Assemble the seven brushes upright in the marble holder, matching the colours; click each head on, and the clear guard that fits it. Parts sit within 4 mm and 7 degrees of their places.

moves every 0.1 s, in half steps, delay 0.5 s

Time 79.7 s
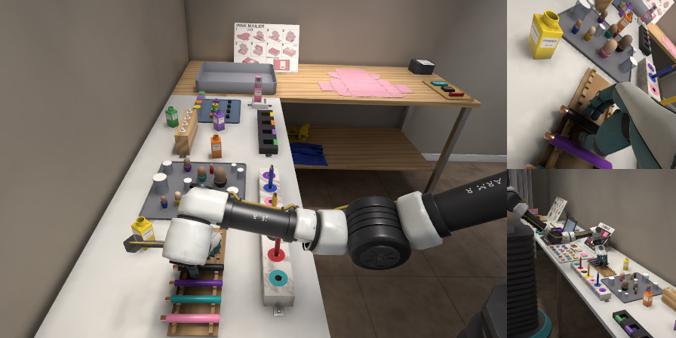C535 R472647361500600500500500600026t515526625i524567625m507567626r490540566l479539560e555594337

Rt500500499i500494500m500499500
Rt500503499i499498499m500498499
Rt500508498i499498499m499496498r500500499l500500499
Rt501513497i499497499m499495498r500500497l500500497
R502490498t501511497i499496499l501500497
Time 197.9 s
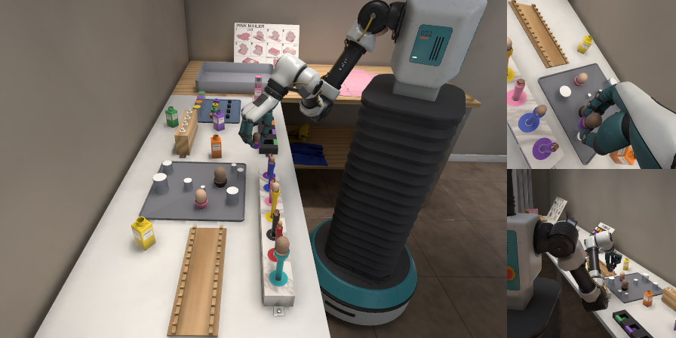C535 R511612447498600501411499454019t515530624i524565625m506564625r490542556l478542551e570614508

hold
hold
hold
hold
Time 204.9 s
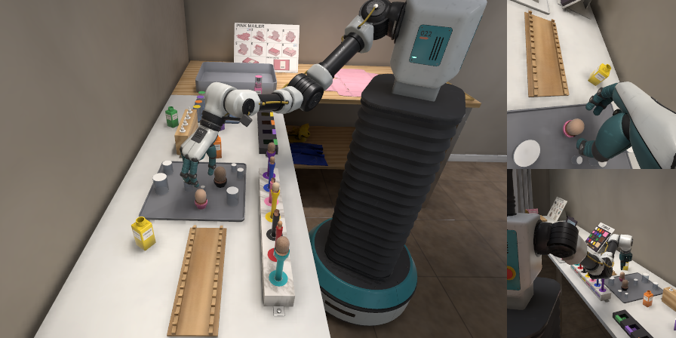C535 R468628419501600501439501421047t515516624i524578626m506578625r490540566l479539560e545589486

hold
hold
R504494503
hold
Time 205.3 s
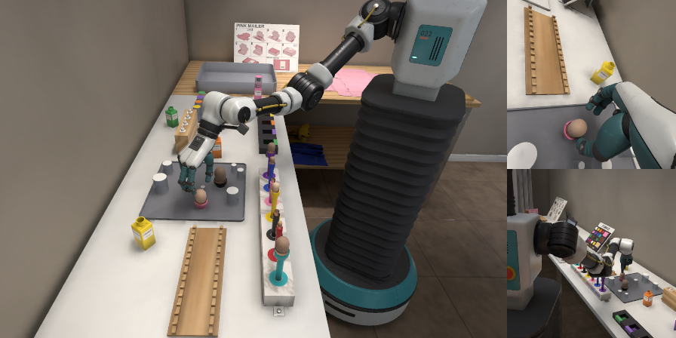C535 R467633419500600500439500420047t515516624i524578626m506578625r490540566l479539560e545588485

R504494503
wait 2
R504520503
R504544503500498502500
R504558501
R504556501
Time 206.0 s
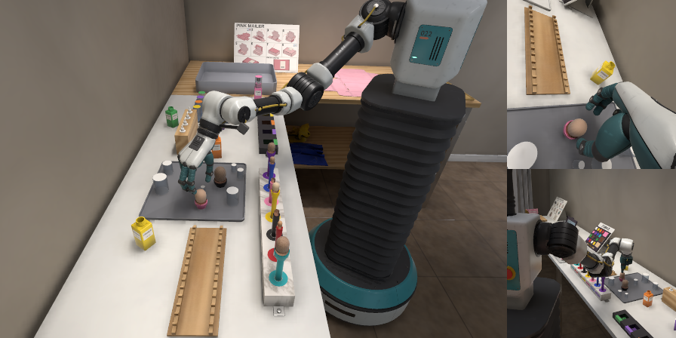C535 R467633419500600500439500420047t515516624i524578626m506578625r490540566l479539560e545588486

R504544501
R504528501
R504512501
hold
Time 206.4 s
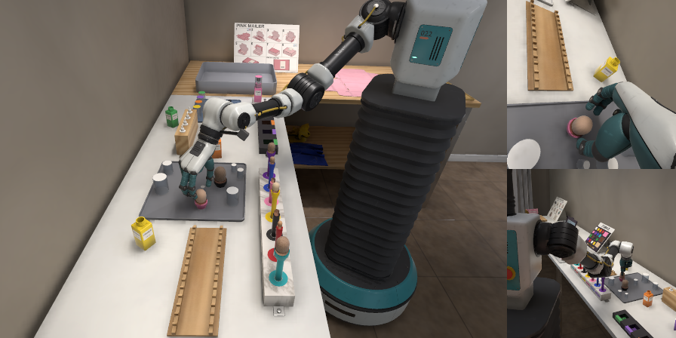C535 R467641419500600500440500420047t515516624i524578626m506578625r490540566l479539560e546588485

R504496503
hold
hold
Rt500505500i500495500m500496500
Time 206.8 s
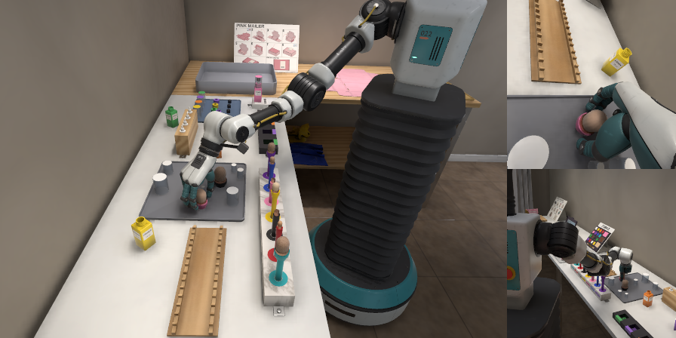C535 R467648419500600500440500420047t515516624i524578626m506578625r490540566l479539560e546587483

hold
Ri500495500m500496500
Rt500503500i500494500m501496500
Rt500503500i500494500m501496500
Rt500503501i500494500m500496501
Rt500499500i500499499m500496500
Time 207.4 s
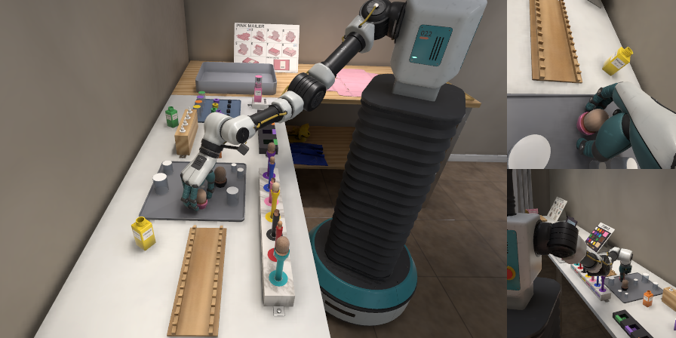C535 R467648419500600500440500420042t515518624i524575626m506576625r490540566l479539560e546587483

Ri499500500m500495500
Rt500503500i499498500m500499500
Rt501511498i499495499m500498499r500500499l500500499
Rt501516497i499493498m500496498r500500497l501500497
